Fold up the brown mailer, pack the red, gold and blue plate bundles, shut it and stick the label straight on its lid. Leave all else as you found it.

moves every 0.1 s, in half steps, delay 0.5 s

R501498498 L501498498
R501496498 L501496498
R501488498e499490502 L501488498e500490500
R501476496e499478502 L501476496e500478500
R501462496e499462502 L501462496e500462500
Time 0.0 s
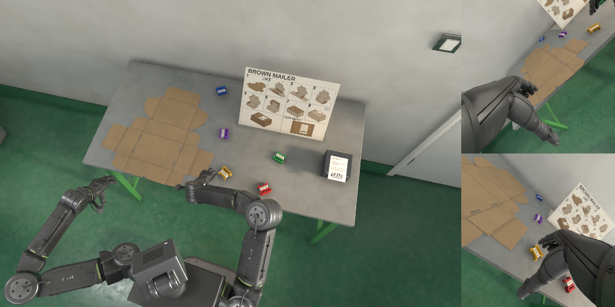C565 R469834369500600500532500595081t513490603i518589604m503590605r489590602l476588586e525760316 L374817354500600500468500405081t513510603i518411604m503410605r489410602l476412586e337775263

R501450496e499452502 L501448496e500450500
R501438498e498442499 L501436498e499444502
R501430498e500438497 L501430498e500442503
R501432498e500440497 L501432498e499442502
R503436497e500442500 L503436497e500444500
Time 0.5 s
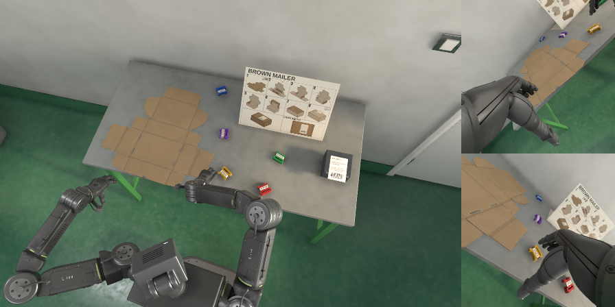C565 R469832369500600500532500595081t513490603i518589604m503590605r489590602l476588586e525757316 L374815354500600500468500405081t513510603i518411604m503410605r489410602l476412586e337772263

R503440497e500444500 L503440497e500444500
R501444498e499446502 L503444497e500444500
R501444498e499446502 L500444497e500444500
R500446497e499446502 L500444497e500444500
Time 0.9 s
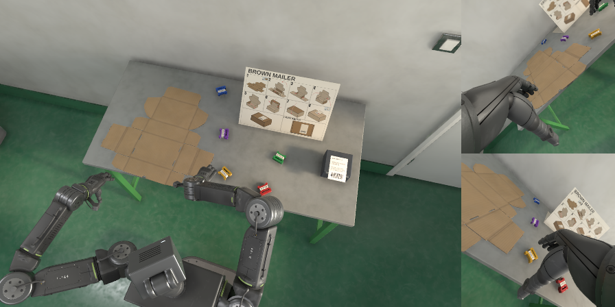C565 R469822369500600500532500595081t513490603i518589604m503590605r489590602l476588586e525748315 L374806354500600500468500405081t513510603i518411604m503410605r489410602l476412586e337763263

R501442496e499444502 L500442497e500446500
R501444496e499444502 L503444497e499444502
R503440497e500442500 L503440497e499442502
R501440498e499442502 L503440497e499442502
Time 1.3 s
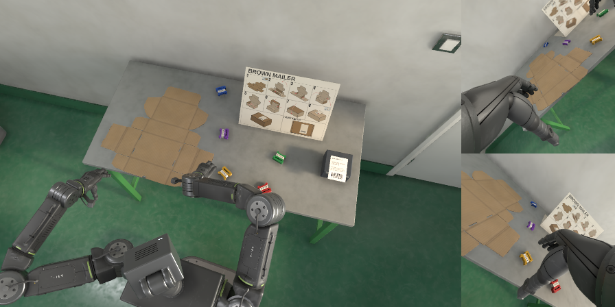C565 R469813369500600500532500595081t513490603i518589604m503590605r489590602l476588586e525739315 L375796354500600500468500405081t513510603i518411604m503410605r489410602l476412586e337754263

R501440498e499442502 L501440498e500440500
R501440498e497442500 L501440498e500442500
R501444496e497444500 L500442497e500444500
R503444497e499446502 L501444496e500446500
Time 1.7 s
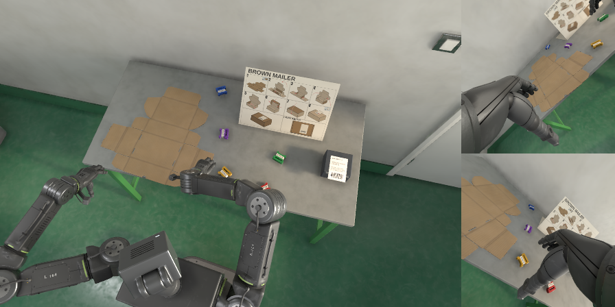C565 R469804369500600500532500595081t513490603i518589604m503590605r489590602l476588586e525730315 L374787354500600500468500405081t513510603i518411604m503410605r489410602l476412586e337745263

R501444496e499444502 L501442496e500444500
R501442498e499444502 L503442497e499442502
R501446498e497446503 L503446497e499442502
R501456498e496450505 L503456497e499446502
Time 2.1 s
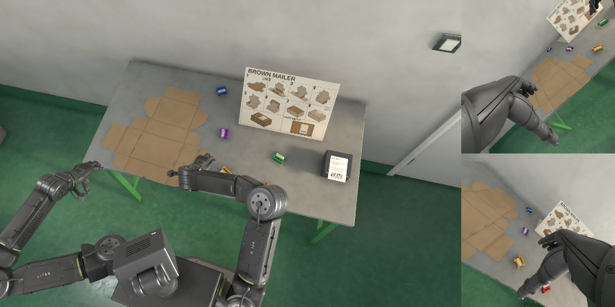C565 R469795369500600500532500595081t513490603i518589604m503590605r489590602l476588586e525720315 L374778354500600500468500405081t513510603i518411604m503410605r489410602l476412586e337736263

R503470497e497464503 L501470498e500460500
hold
hold
hold
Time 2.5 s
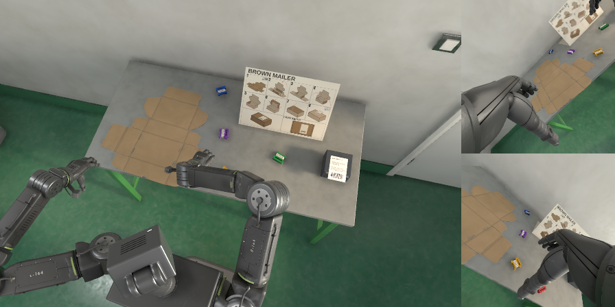C565 R469786369500600500532500595081t513490603i518589604m503590605r489590602l476588586e525712316 L374769354500600500468500405081t513510603i518411604m503410605r489410602l476412586e337727263

hold
L501496496
hold
hold
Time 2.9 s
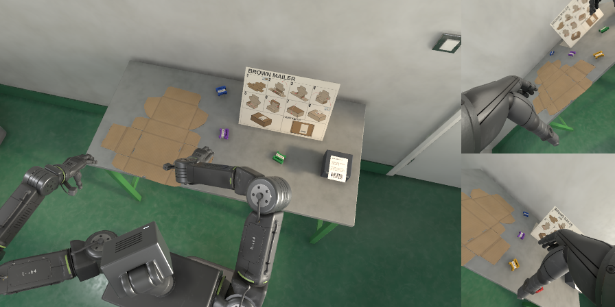C565 R469782369500600500532500595081t513490603i518589604m503590605r489590602l476588586e525707316 L374765354500600500468500405081t513510603i518411604m503410605r489410602l476412586e337722263

B500501500
B502505501
R500498497 B506513502
B510522503
B513530504
B516537506
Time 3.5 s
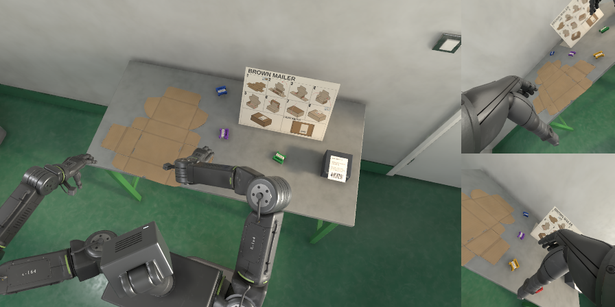C565 R469781369500600500532500595081t513490603i518589604m503590605r489590602l476588586e525707316 L374765354500600500468500405081t513510603i518411604m503410605r489410602l476412586e337722263

B519543507
B521549507
B523553508
B524556509
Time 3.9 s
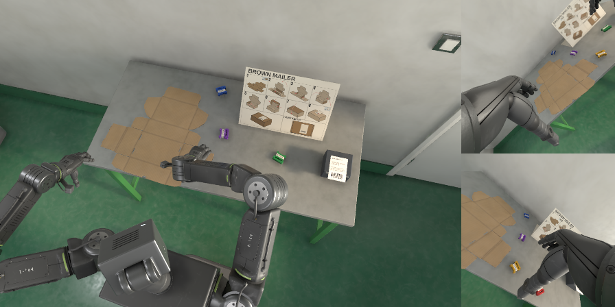C565 R465781372500600500532500595081t513490603i518589604m503590605r489590602l476588586e520707320 L371764356500600500468500405081t513510603i518411604m503410605r489410602l476412586e333722267

B525558509
B526559509
B525558509
B524556508
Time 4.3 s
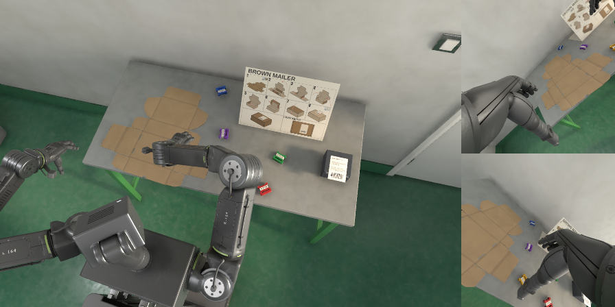C565 R445781389500600500530500595081t513490603i518589604m503590605r489590602l476588586e499707339 L350764371500600500470500405081t513510603i518411604m503410605r489410602l476412586e313722281

B523553508
B522549507
B519543507
B516537506
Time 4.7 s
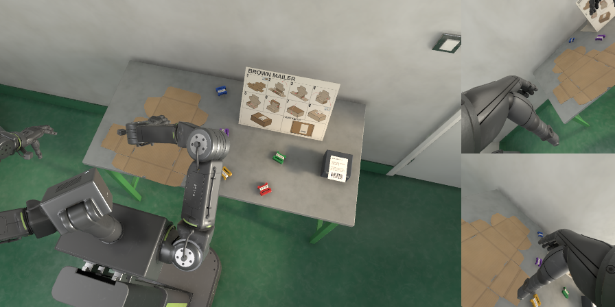C565 R420781407500600500527500596081t513490603i518589604m503590605r489590602l476588586e476707359 L326765387500600500473500404081t513510603i518411604m503410605r489410602l476412586e292722296

B513530505
B510523503
B507515502
hold
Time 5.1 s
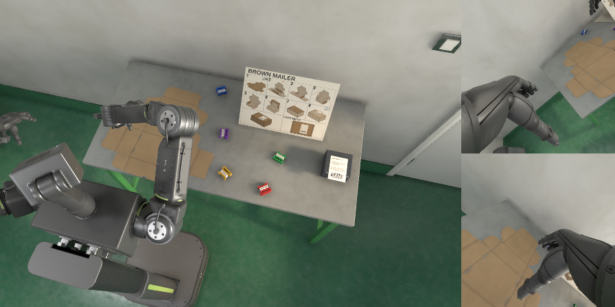C565 R401781421500600500525500597081t513490603i518589604m503590605r489590602l476588586e461707372 L307765399500600500475500403081t513510603i518411604m503410605r489410602l476412586e278722305

hold
hold
hold
hold
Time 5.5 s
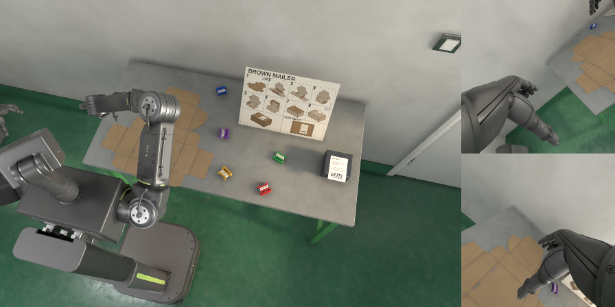C565 R387781430500600500524500597081t513490603i518589604m503590605r489590602l476588586e448707382 L294765407500600500476500403081t513510603i518411604m503410605r489410602l476412586e266722312

hold
R497500497499500502500
R495508488493504512500
R479520472481514533500e516520508
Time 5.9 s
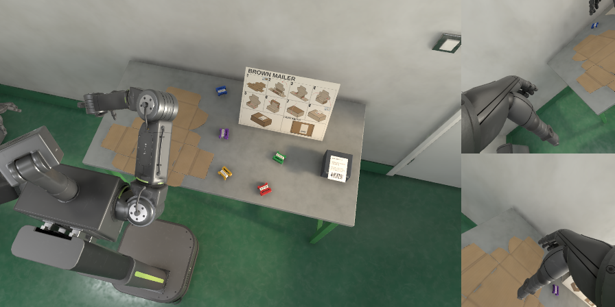C565 R387781431500600500524500597081t513490603i518589604m503590605r489590602l476588586e447707383 L294764407500600500476500403081t513510603i518411604m503410605r489410602l476412586e265722314

R454532455463528560500e528536513
R424536438445546589500e543556517
R399524425422568617500e559580520
R385494426399592639500e576602518
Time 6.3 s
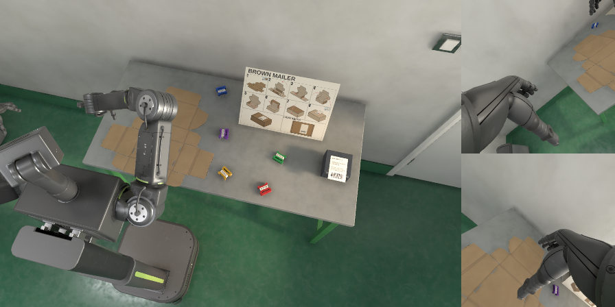C565 R386781431500600499524501597081t513490603i518589604m503590605r489590602l476588586e447707383 L293765408500600500476500403081t513510603i518411604m503410605r489410602l476412586e265722314

R388454447375616656500e586622511
R414414491346640666500e597640499
R464392550319656670500e598658485
R535400614294668672500
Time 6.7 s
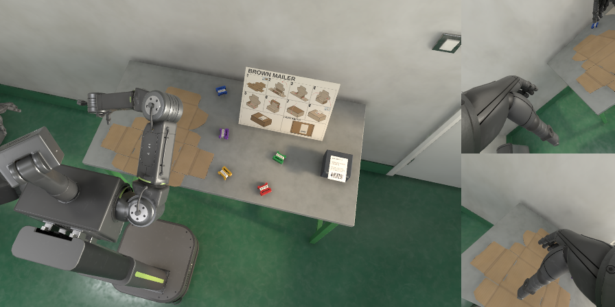C565 R379786425473595485532523592081t513490603i518589604m503590605r489590602l476588586e450712385 L293764407500600500476500403081t513510603i518411604m503410605r489410602l476412586e265722314

R619448667275672673500
R700524688267672674500
R764614670268672672500
R804696618280674667500
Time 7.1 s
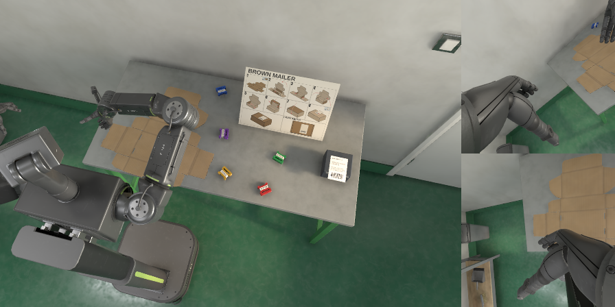C565 R358780415406530481522591535081t513490603i518589604m503590605r489590602l476588586e462728387 L293765407500600500476500403081t513510603i518411604m503410605r489410602l476412586e265722314

R818758544298674652500
R812786464319672629500
R785782392341664602500
R747752341364648574500e551550371
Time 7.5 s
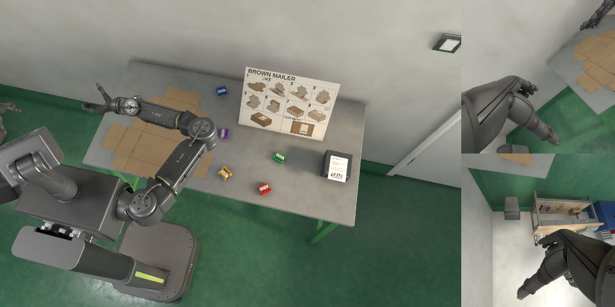C565 R369766440438478575427551454081t513490603i518589604m503590605r489590602l476588586e478754381 L293765407500600500476500403081t513510603i518411604m503410605r489410602l476412586e265722314

R701706318384628553500e543532385
R655654324405602533500e532518405
R609606354429576520500e522508430
R568562398453548510500
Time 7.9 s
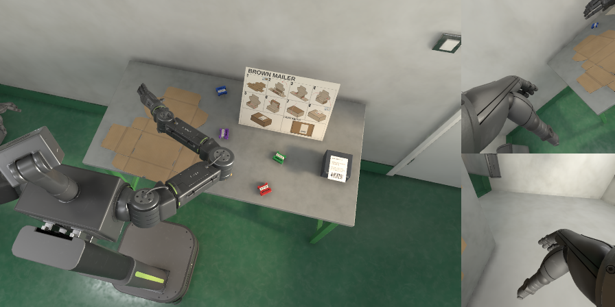C565 R419803455508563577418460542081t513490603i518589604m503590605r489590602l476588586e490774362 L293764407500600500476500403081t513510603i518411604m503410605r489410602l476412586e265722314

R536532444473526504500
R516512474
hold
hold
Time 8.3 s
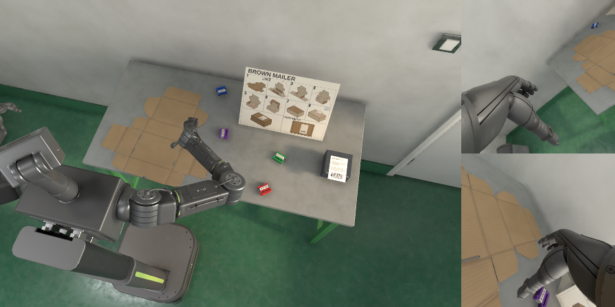C565 R457842425510599503490498599081t513490603i518589604m503590605r489590602l476588586e499781340 L293764407500600500476500403081t513510603i518411604m503410605r489410602l476412586e264722314

hold
hold
hold
hold
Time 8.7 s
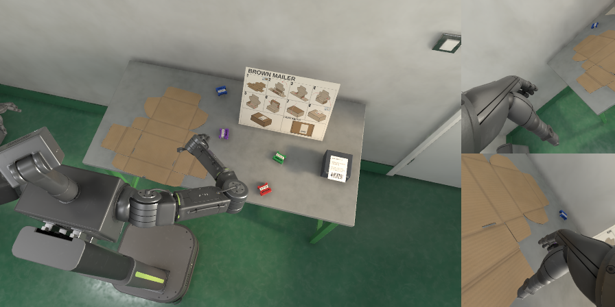C565 R463848416506599487505513599081t513490603i518589604m503590605r489590602l476588586e500781337 L293764407500600500476500403081t513510603i518411604m503410605r489410602l476412586e264722314

R500498497
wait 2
R501502496 L506504499
R501522496 L527532514499504502500
R499546494 L549566532497508503500
R498562496 L568592546496512505500
R498564496 L578604553497514503500
R498546499 L582608554497514503500
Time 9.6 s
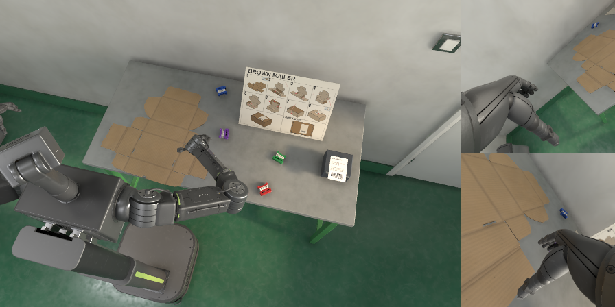C565 R463848415506599486506514599081t513490603i518589604m503590605r489590602l476588586e500781337 L293764407500600500476500403081t513510603i518411604m503410605r489410602l476412586e264722314

R500524497 L583608553497514503500
L585608551497514503500
L586608553499512504500
L585608554499512504500
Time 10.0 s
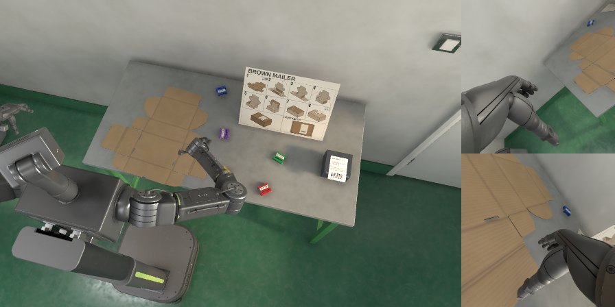C565 R463856414506599485506514599081t513490603i518589604m503590605r489590602l476588586e498784337 L302777414498600498472497404081t513510603i518411604m503410605r489410602l476412586e260721327

L585608554499512504500
L584608556499512504500
L585610554496514505500
L585610554498514506500
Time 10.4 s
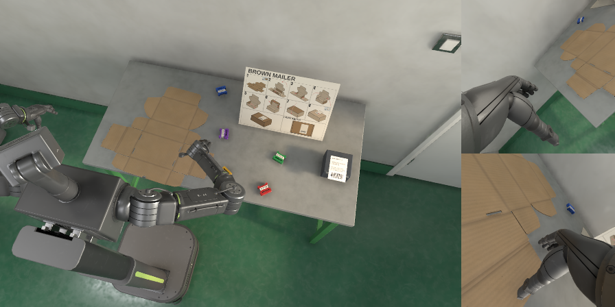C565 R463859414506599486506514599081t513490603i518589604m503590605r489590602l476588586e497786337 L313792422496600496465495406081t513510603i518411604m503410605r489410602l476412586e257727345

L585610554498514506500e566616590
L585610554499512504500e573606581
L584608556499512504500
L582608554499514504500
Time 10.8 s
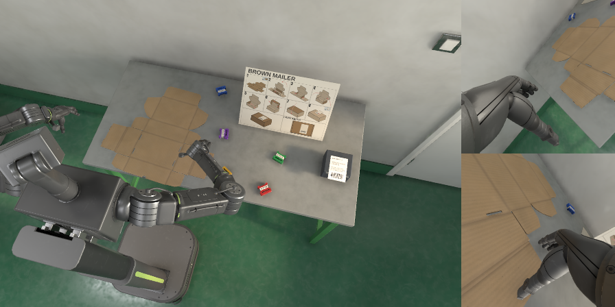C565 R463859414506599486506514599081t513490603i518589604m503590605r489590602l476588586e497786337 L326809431493600495459492409081t513510603i518411604m503410605r489410602l476412586e258746366

L579608552498514506500
L570610544499512504500
L555608534499508504500
L538606520500506503500
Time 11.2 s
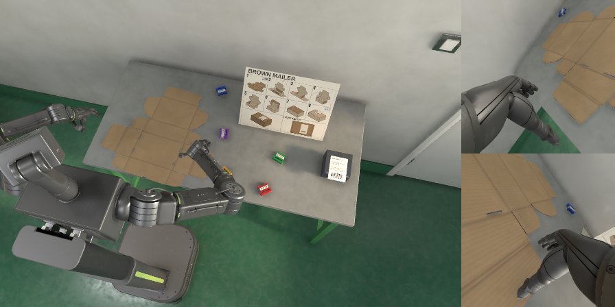C565 R463859414506599486506514599081t513490603i518589604m503590605r489590602l476588586e497786337 L339827440491599493453489412081t513510603i518411604m503410605r489410602l476412586e268764381

L522596511
L510568503
L503538500
hold
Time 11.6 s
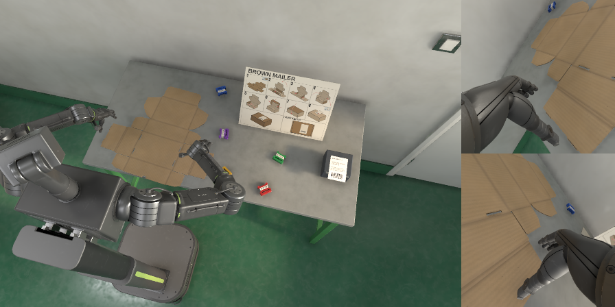C565 R463859414506599486506514599081t513490603i518589604m503590605r489590602l476588586e497786337 L351844448488599492447486416081t513510603i518411604m503410605r489410602l476412586e281778390

hold
hold
hold
hold
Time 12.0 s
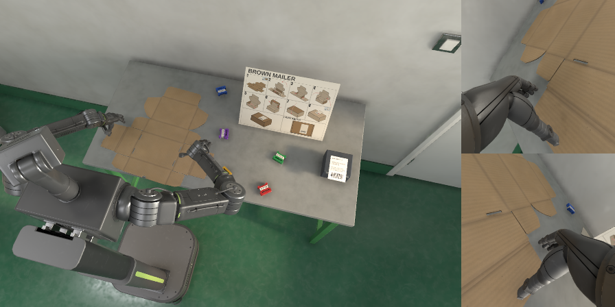C565 R463859414506599486506514599081t513490603i518589604m503590605r489590602l476588586e497786337 L354858450487599492446486417081t513510603i518411604m503410605r489410602l476412586e290787392

hold
hold
L500498497
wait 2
R500502497 L500500497
R500504497 L500504497
R498508496 L500508497
R498510496500502500500 L498510499500502500500
R497512495 L498510499
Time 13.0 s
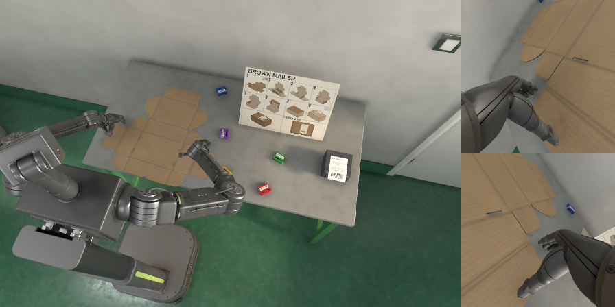C565 R463859414506599486506514599081t513490603i518589604m503590605r489590602l476588586e497786337 L354859450487599492446486417081t513510603i518411604m503410605r489410602l476412586e290787392

R498512496 L498510499
R498510490 L496510489
R495508481 L492508475
R489506463500498500500 L484506450500498500500
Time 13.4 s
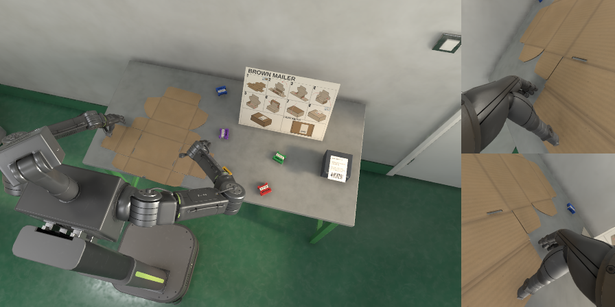C565 R463860414506599486506514599081t513490603i518589604m503590605r489590602l476588586e497786337 L354860450486599492446486417081t513510603i518411604m503410605r489410602l476412586e290788392

R483504442498496499500 L477504424497494500500
R478502425497492500500m501495502 L470502401497492500500m501504501
R476502413497490500500m501494502 L466502390497492500500m501505502
R476502413497490500500m501494502 L466502387497492500500m501506502
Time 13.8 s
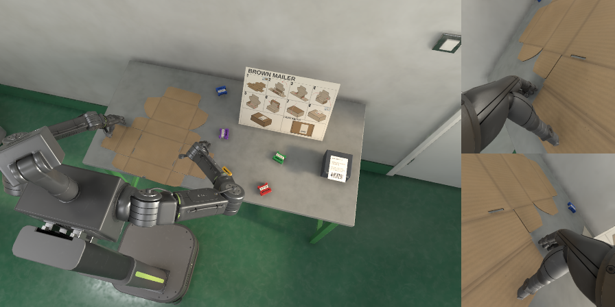C565 R462861414506599486506513599081t513490603i518589604m503591605r489590602l476588586e496787337 L354861450487599493445487418081t513510603i518411604m503409605r489410602l476412586e291788392

R476502416497490500500m501494501 L466502387496490502500m501506502
R480502427m501494501 L472504399m501506501
R483504439 L478504417
R487504456 L484504440m501505501
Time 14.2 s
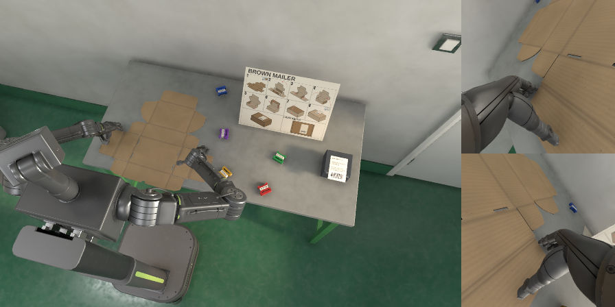C565 R460861404507599487503513599081t513490603i518589604m503593605r489590602l476588586e498786330 L350861436488599493448488416081t513510603i518410604m503407604r489410602l476412586e283787384

hold
R497504485
hold
L498504493499500502500
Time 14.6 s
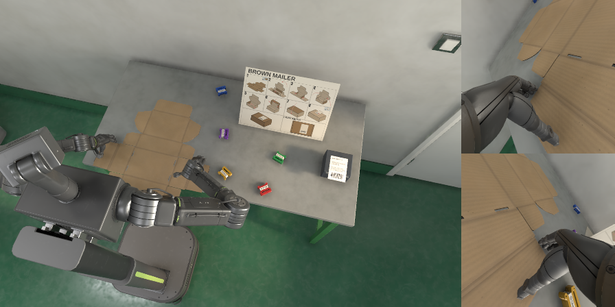C565 R456861392507599488499513599081t513490603i518590604m504589605r489590602l476588586e500784323 L346861421488599492451487414081t513510603i518410604m503410605r489410602l476412586e276786376

Li500501500
Ri500499500
hold
Lm500505501
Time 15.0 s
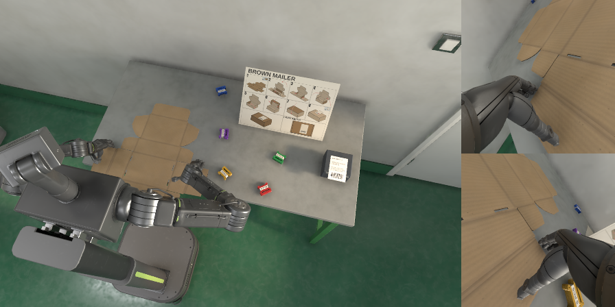C565 R456861389507599488499513599081t513490603i518590604m504590605r489590602l476588586e501784322 L345861417488599492451487414081t513510603i518410604m504410605r489410602l476412586e274785375

hold
R500498497497498500500 L500498497
R500482503497496500500m500496502 L507482498497500500500
R503466513499492502500 L521466497
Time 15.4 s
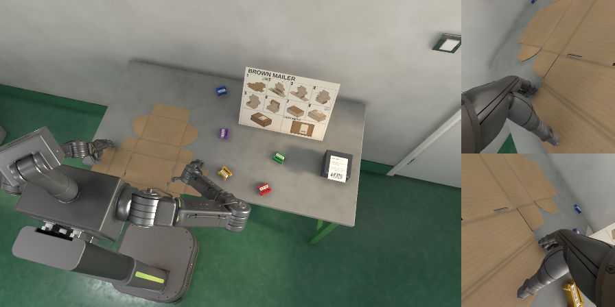C565 R456861389507599487499513599081t513490603i518589604m504590605r489590602l476588586e501784322 L345861417488599493451487414081t513510603i518411604m504410605r489410602l476412586e274785375

R512464523500486503500m500501500 L544466484500504497500m500499500
R524472527502476504500m500503499 L567478469502508494500m500496499
R536484532503468505500 L588492453504512493500
R543490536505462507500 L602500442505514491500
R549492538505460507500 L607502435505516491500e556562502
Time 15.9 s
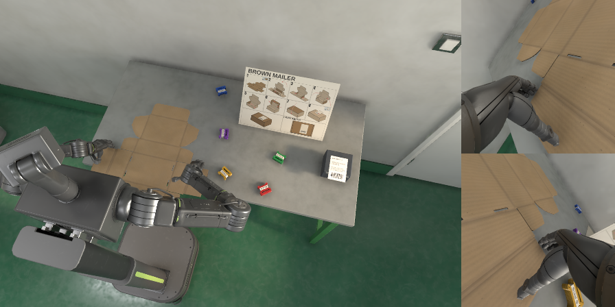C565 R456860389508599487498513599081t513489603i518589604m504587606r489590602l476588586e501783322 L345860417488599492451487414081t513511603i518411604m504414606r489410602l476412586e274785375

R551492539505458507500 L613504432506516489500e562562500
R552492540505458507500 L613504432506516489500
R552492540506456508500 L613504432506516489500
R554492542508458506500 L613504432505516488500
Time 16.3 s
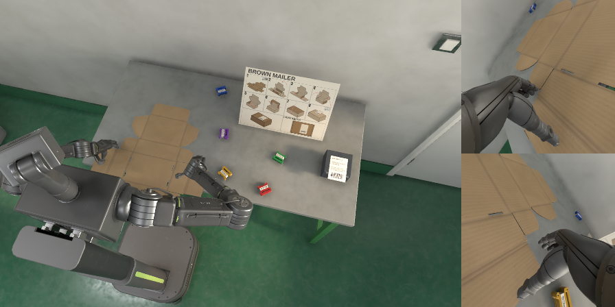C565 R459856394507599488485513598081t513489603i518589604m504589606r489590602l476588586e504778323 L356857412490599493447489416081t513511603i518411604m504411605r489410602l476412586e279791376

R554492542508458506500 L611504434505516488500
R553492543508458506500 L599506439505514491500
R551492542508456506500 L582510451505512491500
R548492542508456506500 L555520465e542526493
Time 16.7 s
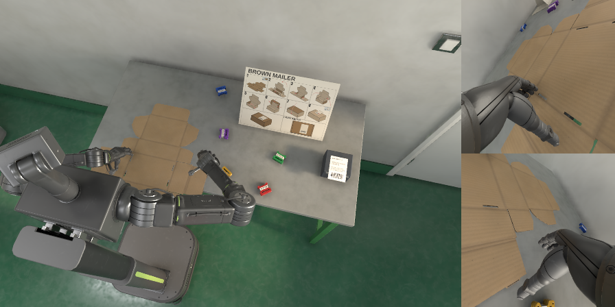C565 R467856400505599492462510592081t513489603i518589604m504589606r489590602l476588586e506773326 L374858402494600497440494420081t513511603i518411604m504411605r489410602l476412586e289801375

R542490540508458506500 L529526480501506496500e525514495
R528492528 L512522489e511506499
R514494514503484503500
hold
